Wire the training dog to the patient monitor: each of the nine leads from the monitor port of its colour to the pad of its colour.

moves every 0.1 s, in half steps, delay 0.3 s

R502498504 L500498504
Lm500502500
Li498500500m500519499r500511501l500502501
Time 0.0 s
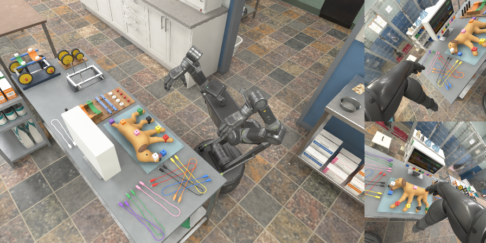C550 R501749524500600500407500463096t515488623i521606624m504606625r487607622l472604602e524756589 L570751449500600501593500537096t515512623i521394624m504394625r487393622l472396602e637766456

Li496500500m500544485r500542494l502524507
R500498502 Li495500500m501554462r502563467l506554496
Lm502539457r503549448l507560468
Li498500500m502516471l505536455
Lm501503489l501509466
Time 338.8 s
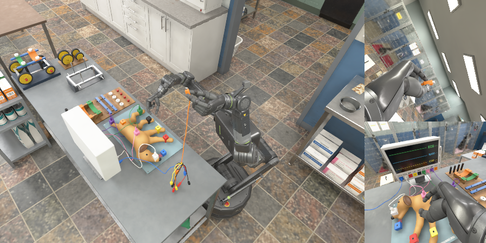C550 R465800519507574433401500490010t515529624i516564625m506544574r490540566l479539559e521807612 L513659415409470528529500596000t514462624i516440626m507455563r490458556l478458551e584749412

hold
hold
hold
hold
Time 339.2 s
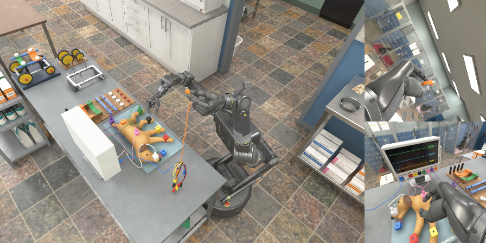C550 R465800519507574433401500490010t515529624i516564625m506544574r490540566l479539559e521807612 L513659415409470528529500596000t514462624i516440626m507455563r490458556l478458551e584749412

hold
hold
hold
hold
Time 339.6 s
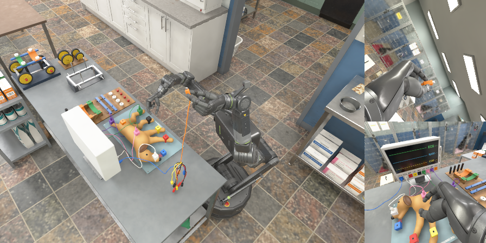C550 R465800519507574433401500490010t515529624i516564625m506544574r490540566l479539559e521807612 L513659415409470528529500596000t514462624i516440626m507455563r490458556l478458551e584749412

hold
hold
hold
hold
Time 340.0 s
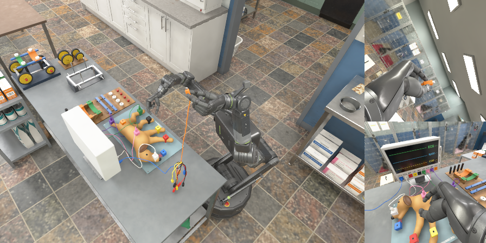C550 R465800519507574433401500490010t515529624i516564625m506544574r490540566l479539559e521807612 L513659415409470528529500596000t514462624i516440626m507455563r490458556l478458551e584749412

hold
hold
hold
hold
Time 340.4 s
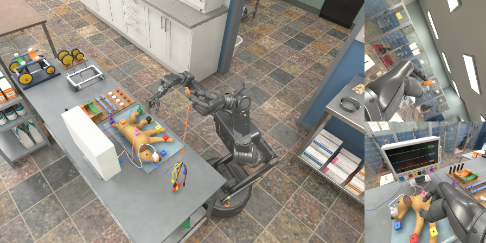C550 R465800519507574433401500490010t515529624i516564625m506544574r490540566l479539559e521807612 L513659415409470528529500596000t514462624i516440626m507455563r490458556l478458551e584749412

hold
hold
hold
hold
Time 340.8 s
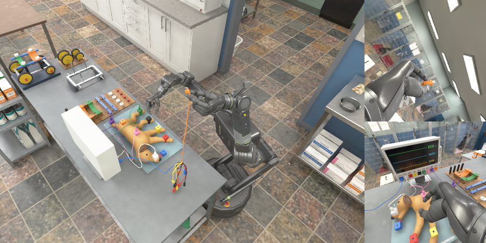C550 R465800519507574433401500490010t515529624i516564625m506544574r490540566l479539559e521807612 L513659415409470528529500596000t514462624i516440626m507455563r490458556l478458551e584749412

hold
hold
R523502460500498500500
R543508421498496500500
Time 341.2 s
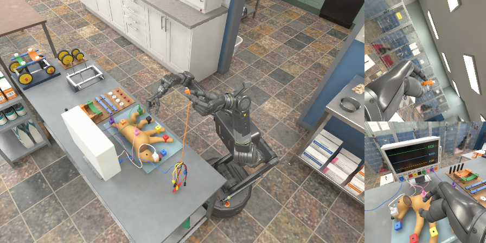C550 R465800519507574433401500490010t515529624i516564625m506544574r490540566l479539559e521807612 L513659415409470528529500596000t514462624i516440626m507455563r490458556l478458551e584749412

R555512396
R555512394498496500500
R554510398498496500500e453478449
R554510400498494500500e452476441
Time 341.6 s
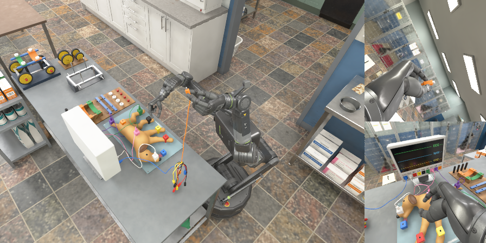C550 R470802510508574433401500488010t515529624i516564625m506544574r490540566l479539559e518806610 L513659416409470528529500596000t514462624i516440626m507455563r490458556l478458551e584749412

R554510400e452472435
R556512398498496500500
R554512398498496500500
R554512400498494498500 Lt505475489r500499500
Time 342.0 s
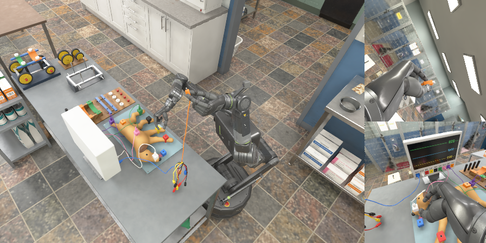C550 R481804489510573432401500485010t515529624i516564625m506544574r490540566l479539559e509802600 L513659415409470528529500596000t514462624i516440626m507455563r490458556l478458551e584749412

R554510400
R554510400498496500500
R554512400498496500500e471480398
R554512402498496500500e479480397
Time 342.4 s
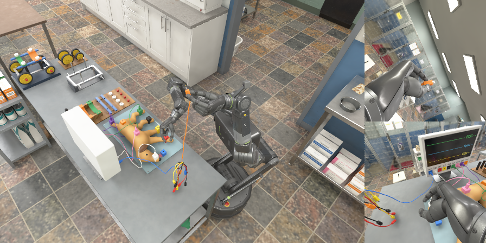C550 R491807469512572432402500482010t515529624i516564625m506544574r490540566l479539559e499797583 L513659415409470528529500596000t514462624i516440626m507455563r490457556l478458551e584749412

R552510402498496500500e487482393
R550510407498496500500
R534506440498496500500
R515502477
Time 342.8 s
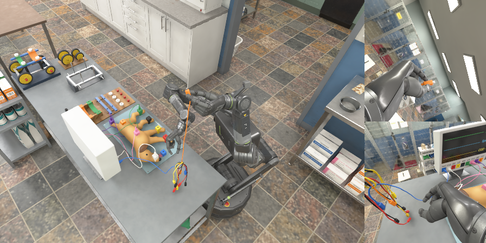C550 R502810449514571431402500480010t515529624i516564625m506544574r490540566l479539559e493793562 L513659415409470528529500596000t514462624i516440626m507455563r490457556l478458551e584748412

R502498500
hold
L502498504
hold
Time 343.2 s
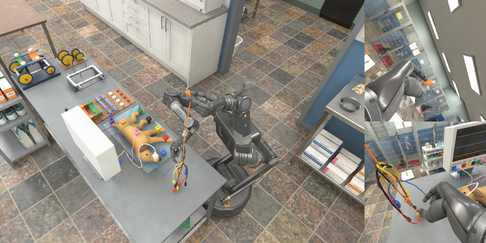C550 R507811438516571431403500478010t515529624i516564625m506544574r490540566l479539559e493792547 L513659415409470528529500596000t514462624i516440626m507455563r490457556l478458551e584748412

R500492504
R491460519
R482426531
R476418534496492502500
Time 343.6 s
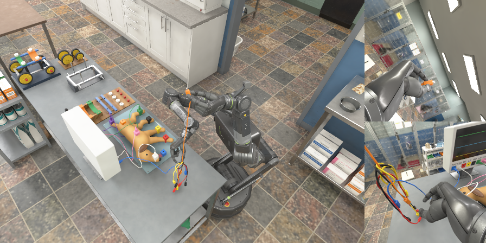C550 R507811438516571431403500478010t515529624i516564625m506544574r490540566l479539559e492792547 L513659415409470528529500596000t514462624i516440626m507455563r490457556l478458551e584749412

R473434524490484505500
R472452506486476507500
R473466488485470509500
R476476473483466511500
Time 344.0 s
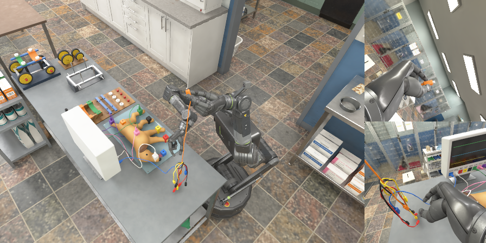C550 R504799443517570431403499474010t515529624i516564625m506544574r490540566l479539559e494788553 L513659415409470528529500596000t514462624i516440626m507455563r490457556l478458551e584749412

R480480467481466511500
R482482465483468511500
R484484465483468511500
R484486463483466511500
